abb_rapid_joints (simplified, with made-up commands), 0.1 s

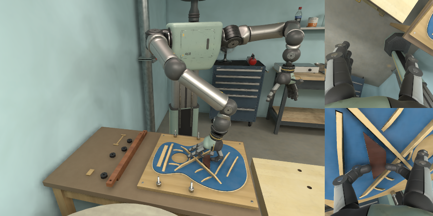R joints 76 -2 -119 58 -71 7 -92, 495 -52 33, -18 -17 -97, -40 -89 23, 29, tips 0 -25 129, 23 90 139, 0 21 131, -23 92 138. L joints 133 81 -137 127 -84 3 -137, 371 415 276, -1 1 -100, 0 -100 -1, 126, tips 0 76 145, 23 -74 147, 0 -74 147, -23 -74 147. Torso joints 929. Base. Camera 1226 -391 670, -90 15 -41, 17 98 -3
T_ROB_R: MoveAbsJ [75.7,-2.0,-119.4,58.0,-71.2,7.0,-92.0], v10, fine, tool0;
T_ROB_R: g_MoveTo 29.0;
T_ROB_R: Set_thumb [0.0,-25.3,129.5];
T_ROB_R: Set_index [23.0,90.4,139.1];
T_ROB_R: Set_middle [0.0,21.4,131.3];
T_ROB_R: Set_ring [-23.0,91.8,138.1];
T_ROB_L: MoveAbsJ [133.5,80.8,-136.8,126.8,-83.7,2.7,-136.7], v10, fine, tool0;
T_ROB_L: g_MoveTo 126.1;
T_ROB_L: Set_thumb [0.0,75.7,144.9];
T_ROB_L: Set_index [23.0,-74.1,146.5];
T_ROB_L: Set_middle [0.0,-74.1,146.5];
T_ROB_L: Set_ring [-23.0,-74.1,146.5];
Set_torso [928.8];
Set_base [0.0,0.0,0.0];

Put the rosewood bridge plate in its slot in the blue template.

T_ROB_R: MoveAbsJ [75.7,-2.1,-119.5,57.9,-71.2,7.0,-92.0], v10, fine, tool0;
T_ROB_R: g_MoveTo 27.0;
T_ROB_R: Set_index [23.0,91.5,138.6];
T_ROB_R: Set_ring [-23.0,92.0,138.1];
Set_base [0.1,0.1,0.0];
